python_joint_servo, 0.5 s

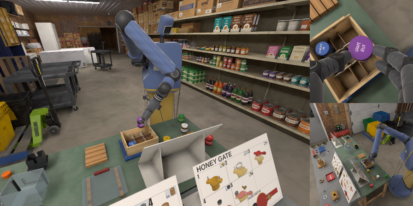R joints 124 2 -138 102 -74 27 6, 723 -139 970, -5 -53 -85, -97 23 -9, 40, tips 0 -29 177, 15 29 179, -15 38 178. Torso joints 657. Base. Camera 1524 -39 1485, -90 -3 -44, -2 100 -2
arm.servo_j([2.165, 0.039, -2.415, 1.788, -1.293, 0.465, 0.102])
arm.gripper.move(0.040)
arm.move_thumb(0.000, -0.029, 0.177)
arm.move_index(0.015, 0.029, 0.179)
arm.move_middle(-0.015, 0.038, 0.178)
torso.move(0.657)
base.move(0.000, 0.000, 0.000)

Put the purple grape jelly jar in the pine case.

arm.servo_j([2.099, 0.114, -2.514, 1.644, -1.326, 0.519, 0.118])
arm.gripper.move(0.025)
arm.move_thumb(0.000, -0.019, 0.174)
arm.move_index(0.015, 0.013, 0.174)
arm.move_middle(-0.015, 0.039, 0.178)
